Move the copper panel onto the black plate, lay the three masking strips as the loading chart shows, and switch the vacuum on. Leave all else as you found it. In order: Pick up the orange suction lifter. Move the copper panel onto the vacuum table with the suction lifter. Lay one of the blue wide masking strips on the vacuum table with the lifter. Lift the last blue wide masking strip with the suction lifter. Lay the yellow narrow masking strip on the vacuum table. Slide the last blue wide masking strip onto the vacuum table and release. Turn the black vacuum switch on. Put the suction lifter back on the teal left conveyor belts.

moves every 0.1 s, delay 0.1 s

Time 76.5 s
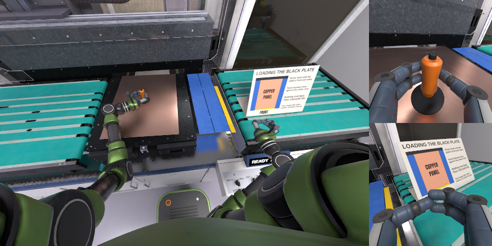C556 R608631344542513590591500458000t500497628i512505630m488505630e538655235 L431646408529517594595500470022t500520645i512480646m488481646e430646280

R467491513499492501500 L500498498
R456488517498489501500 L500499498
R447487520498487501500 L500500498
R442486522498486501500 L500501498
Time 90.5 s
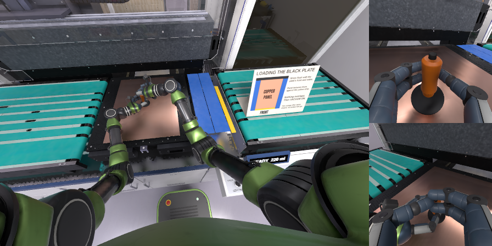C556 R438624397433537564569500573000t500497628i512505630m488505630e527635303 L430654407525517595597500474022t500520645i512481646m488481646e431647277

hold
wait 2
L501498498
L501500498
L501502498
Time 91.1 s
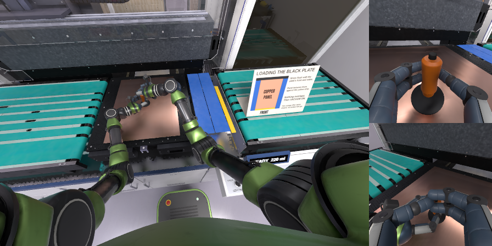C556 R438624397433537564569500573000t500497628i512505630m488505630e527635303 L430654407525517595597500474022t500520645i512481646m488481646e431647278

L501503498
L501503498
L502502498
L502501498
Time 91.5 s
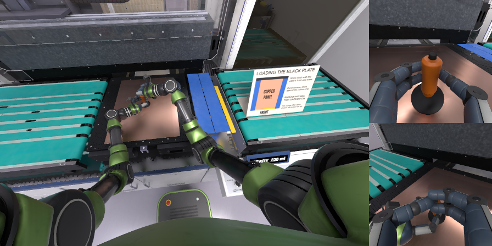C556 R438624397433537564569500573000t500497628i512505630m488505630e527635303 L430656407525517595597500474022t500520645i512481646m488481646e431647277

hold
hold
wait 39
R501500499
R498505503500499500500
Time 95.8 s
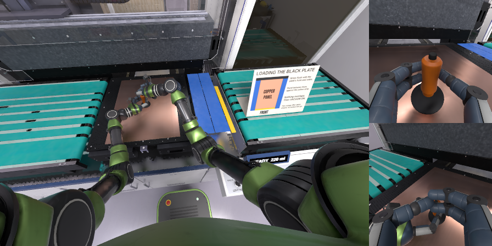C556 R438624397433537564569500573000t500497628i512505630m488505630e527635303 L430657407525517595597500474022t500520645i512481646m488481646e431647278

R493511507
R487519513500498500500
R482526517500498500500
R479530519500498500500
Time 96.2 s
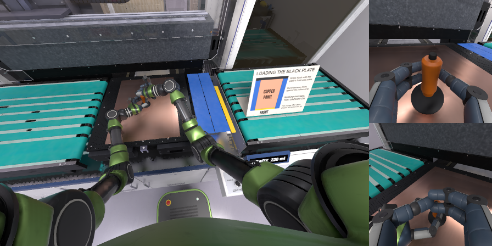C556 R435629400432537563568500574000t500497628i512505630m488505630e525632306 L430657407525517595597500474022t500520645i512481646m488481646e431647278

R480529519500498500500
R483525516500498500500
R488518512
R493511506
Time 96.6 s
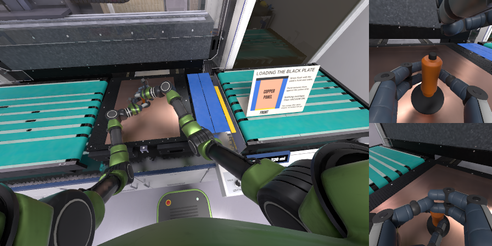C556 R428638406430538561566500575000t500497628i512505630m488505630e522626311 L430657407525517595597500475022t500520645i512481646m488481646e431647277

hold
hold
hold
hold
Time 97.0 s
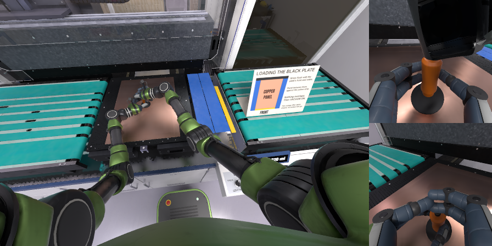C556 R427641408430538561566500575000t500497628i512505630m488505630e521624312 L430657407525517595597500474022t500520645i512481646m488481646e431647278

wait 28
R501504499501499500500
R501510499
R501514499
R502515498
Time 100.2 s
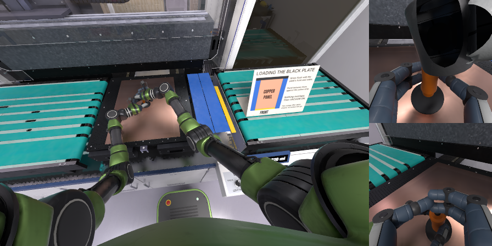C556 R426643408430537560565500576000t500497628i512505630m488505630e521624312 L430657407525517595597500474022t500520645i512481646m488481646e431647278

R502511498
R502507498 L501497499
R501504498 L501496499
R501503498 L500493499
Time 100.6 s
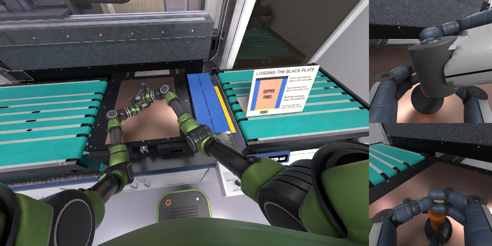C556 R426645408430537561565499576000t500497628i512505630m488504629e521624313 L430657407525517595597500474022t500520645i512481646m488481646e431647278

R501499498 L500490499
R502495498 L501486499
R502487498 L501483499
R502481497 L501482499
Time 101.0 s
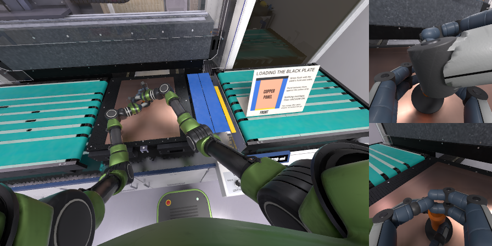C556 R426642408430537561565499576000t500497628i512505630m488504629e521624313 L430654407525517595597499474022t500520645i512481646m488481646e431647278

R503474496t500500501 L501484499
R505468495t500499500 L501487499
R509461492 L501491499
R513455489 L501495499
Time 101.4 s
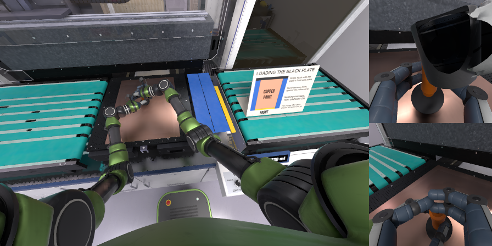C556 R427633407430538560565500576000t500496628i512505630m488505630e521624312 L430649407525517595597500474022t500520645i512481646m488481646e431647278

R517458485t500501500
R520465482
R519475483 L501500499
R516481486
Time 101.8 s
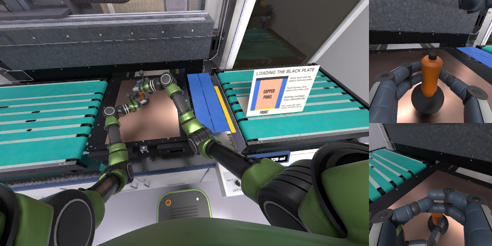C556 R433621402430537561565500576000t500496628i512505630m488505630e524628310 L430649407525517595597500474022t500520645i512481646m488481646e431647278

R510489491
R506494495 L501499499
hold
hold
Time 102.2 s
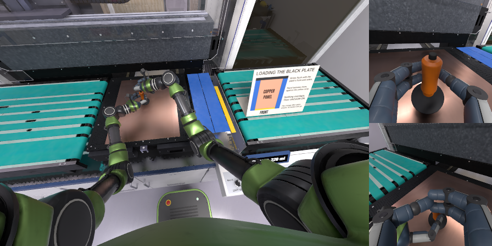C556 R435619400430537560565500576000t500496628i512505630m488505630e525629309 L430649407525517595597500474022t500520645i512481646m488481646e431647278

hold
hold
hold
hold
hold
hold
hold
hold
hold
hold
hold
hold
hold
hold
hold
hold
hold
hold
hold
hold
hold
hold
hold
hold
hold
hold
hold
hold
hold
Lt500473488m500525489
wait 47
R512499497500502500500 L512499500
R524499494500505501500 L525499501
R540499491501508501500 L542499503
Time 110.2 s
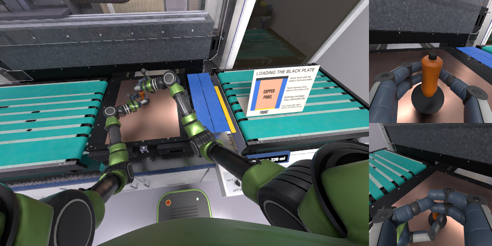C556 R438619400431537562567500575000t500496628i512505630m488505630e527631308 L433649408525517595597500474022t500520645i512481646m488481646e432647278

R552499488502510502500 L555499505
R562499485502512502500 L564499506500499501500
R567500484502513502500 L569499507
R568500482502514502500 L571500506
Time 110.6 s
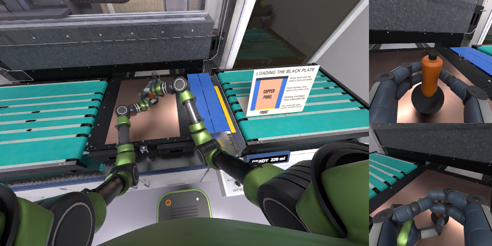C556 R456619396438535571575500566000t500496628i512505630m488505630e535641299 L451649410524517595597500475022t500520645i512481646m488481646e439649277

R568501482502514502500 L572500506
R568501481502514501500 L572500506
R569501480502514501500 L572500507
R568501479502515501500 L572500507
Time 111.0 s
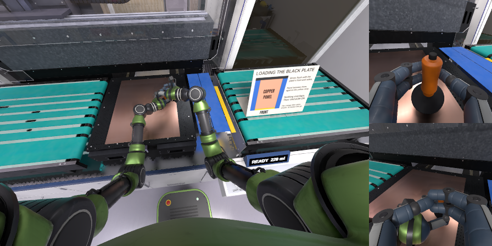C556 R479619391450532580585500553000t500496628i512505630m488505630e545649287 L475650413524518595597500476022t500520645i512481646m488481646e446649278

R568502479502515501500 L572500507500499500500
R567502479503515501500 L572500506
R567503478503514501500 L572499507
R567503477503514501500 L571499506
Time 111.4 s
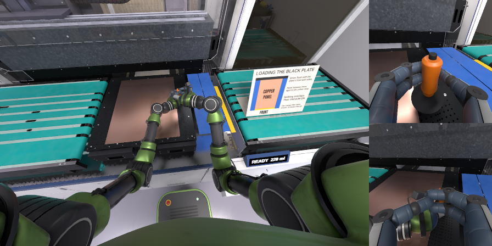C556 R502620385463529588592500538000t500496628i512505630m488505630e552655274 L498650416523518596597500477022t500520645i512481646m488481646e454647281

R566503477503514501500 L571499507
R566503476503515501500 L571500506500500500500
R565504476503515501500 L571500507
R565504475503515500500 L571500506
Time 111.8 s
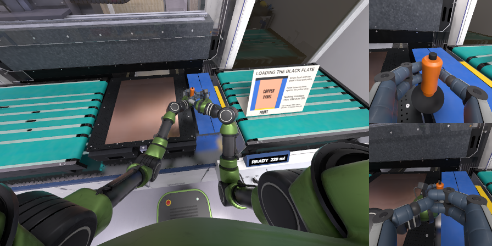C556 R524621377478526594597500523000t500496628i512505630m488505630e556658259 L522650419523518596597500477022t500520645i512481646m488481646e464642288

R565505475502515500500 L571499506500499500500
R565505475502515500500 L568499506
R564505474503515500500 L562499505t500472487i500525489
R564505474503515500500 L550499504
